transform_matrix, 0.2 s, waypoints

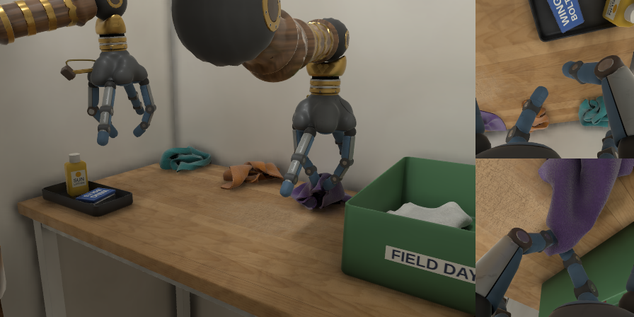R 594 -214 89, 0 0 -100, -9 -100 0, 4, tips 0 -7 178, 146 0 157, 0 16 180, -146 0 158. L 468 221 176, 8 0 -100, -50 87 -4, 36, tips 0 28 179, 146 0 158, 0 -28 179, -145 0 158. Base. Camera -181 -481 339, 83 50 -25, 52 -86 0
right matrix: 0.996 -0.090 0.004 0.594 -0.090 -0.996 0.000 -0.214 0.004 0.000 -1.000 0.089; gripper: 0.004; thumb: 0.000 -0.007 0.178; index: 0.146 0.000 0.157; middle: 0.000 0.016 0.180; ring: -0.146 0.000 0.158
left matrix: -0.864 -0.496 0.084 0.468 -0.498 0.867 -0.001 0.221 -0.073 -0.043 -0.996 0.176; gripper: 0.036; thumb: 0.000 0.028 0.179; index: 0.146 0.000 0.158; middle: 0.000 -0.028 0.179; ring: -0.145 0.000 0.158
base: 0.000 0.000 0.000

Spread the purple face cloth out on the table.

right matrix: 0.996 -0.091 -0.002 0.576 -0.091 -0.996 -0.001 -0.215 -0.002 0.002 -1.000 0.102; gripper: 0.000; thumb: 0.000 -0.003 0.176; index: 0.146 0.000 0.158; middle: 0.000 0.009 0.177; ring: -0.146 0.000 0.157
left matrix: -0.864 -0.496 0.085 0.468 -0.498 0.867 -0.001 0.220 -0.073 -0.043 -0.996 0.176; ring: -0.146 0.000 0.158
